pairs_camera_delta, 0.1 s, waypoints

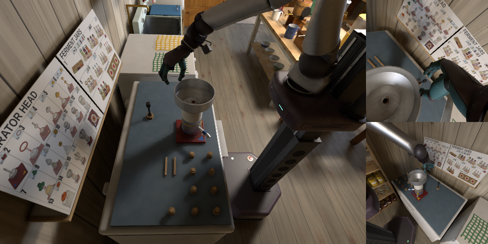R -39 -176 769, -6 64 76, -95 20 -25, 40, tips 15 19 124, 24 74 125, 7 74 125, -10 40 66, -22 39 59. Base. Camera 801, 4 -64 -77

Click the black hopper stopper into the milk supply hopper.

position x=-81 y=-15 z=+36 rotation rx=+0.1 ry=+0.2 rz=-0.2 grip=-1 thumb thumb_x=+0 thumb_y=+0 thumb_z=+0 index index_x=+0 index_y=+1 index_z=+0 middle middle_x=+0 middle_y=+0 middle_z=+0 ring ring_x=+0 ring_y=+1 ring_z=-1 little little_x=+0 little_y=+0 little_z=+0 | base forward=+0 left=-1 turn_left=+0.0
